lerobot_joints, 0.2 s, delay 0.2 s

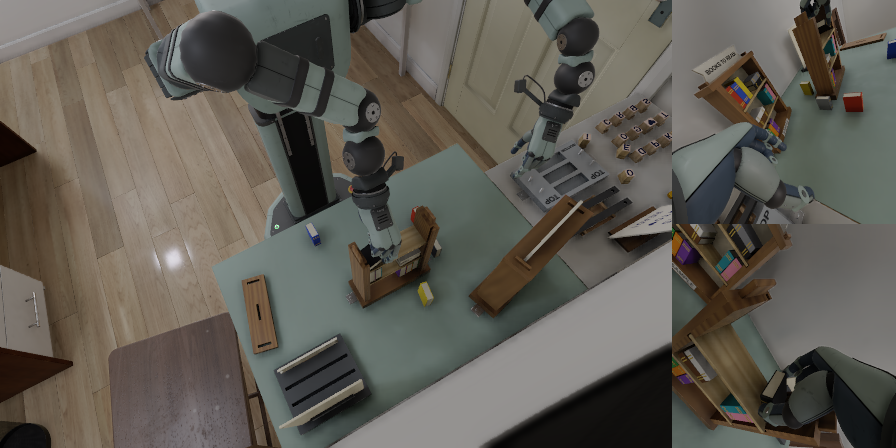R joints 129 -7 49 105 59 6 12, 497 -29 205, 0 -21 -98, 100 1 0, 24, tips 13 13 105, 12 62 105, 5 38 53, -9 36 47. L joints 108 80 58 94 43 -28 -98, 442 366 143, -18 -25 -95, -81 58 0, 38, tips 13 -5 104, 13 -73 105, 5 -36 62, -8 -34 56. Torso joints 766. Base. Camera 747 -186 891, -44 14 -89, 46 88 -9
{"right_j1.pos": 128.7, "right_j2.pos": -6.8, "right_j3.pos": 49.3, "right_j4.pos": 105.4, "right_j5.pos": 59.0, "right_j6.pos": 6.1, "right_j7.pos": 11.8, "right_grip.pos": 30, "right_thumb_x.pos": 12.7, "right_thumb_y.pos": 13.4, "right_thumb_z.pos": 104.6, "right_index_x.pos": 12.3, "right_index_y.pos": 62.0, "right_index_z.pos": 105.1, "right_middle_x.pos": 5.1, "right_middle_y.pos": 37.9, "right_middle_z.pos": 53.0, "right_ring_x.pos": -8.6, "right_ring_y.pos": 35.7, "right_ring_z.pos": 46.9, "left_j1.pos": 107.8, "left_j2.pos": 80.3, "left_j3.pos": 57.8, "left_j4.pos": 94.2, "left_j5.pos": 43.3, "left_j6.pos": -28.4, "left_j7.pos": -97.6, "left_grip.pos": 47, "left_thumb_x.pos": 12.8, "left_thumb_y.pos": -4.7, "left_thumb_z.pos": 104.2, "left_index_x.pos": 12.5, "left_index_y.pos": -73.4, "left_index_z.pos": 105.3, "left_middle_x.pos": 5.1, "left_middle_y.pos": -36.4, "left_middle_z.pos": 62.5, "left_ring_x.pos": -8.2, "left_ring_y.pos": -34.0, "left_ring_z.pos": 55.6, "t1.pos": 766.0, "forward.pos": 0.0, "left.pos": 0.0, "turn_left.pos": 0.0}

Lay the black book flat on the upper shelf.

{"right_j1.pos": 126.4, "right_j2.pos": -8.6, "right_j3.pos": 48.2, "right_j4.pos": 104.0, "right_j5.pos": 58.9, "right_j6.pos": 7.2, "right_j7.pos": 12.8, "right_grip.pos": 11, "right_thumb_x.pos": 13.6, "right_thumb_y.pos": 27.4, "right_thumb_z.pos": 102.5, "right_index_x.pos": 14.0, "right_index_y.pos": 48.6, "right_index_z.pos": 102.4, "right_middle_x.pos": 5.1, "right_middle_y.pos": 38.0, "right_middle_z.pos": 53.0, "right_ring_x.pos": -8.5, "right_ring_y.pos": 34.9, "right_ring_z.pos": 47.4, "left_j1.pos": 107.8, "left_j2.pos": 80.3, "left_j3.pos": 57.8, "left_j4.pos": 94.2, "left_j5.pos": 43.3, "left_j6.pos": -28.4, "left_j7.pos": -97.6, "left_grip.pos": 47, "left_thumb_x.pos": 12.7, "left_thumb_y.pos": -4.1, "left_thumb_z.pos": 104.2, "left_index_x.pos": 12.6, "left_index_y.pos": -73.6, "left_index_z.pos": 105.3, "left_middle_x.pos": 5.1, "left_middle_y.pos": -36.9, "left_middle_z.pos": 61.8, "left_ring_x.pos": -8.2, "left_ring_y.pos": -34.0, "left_ring_z.pos": 55.7, "t1.pos": 766.0, "forward.pos": 0.0, "left.pos": 0.2, "turn_left.pos": 0.0}
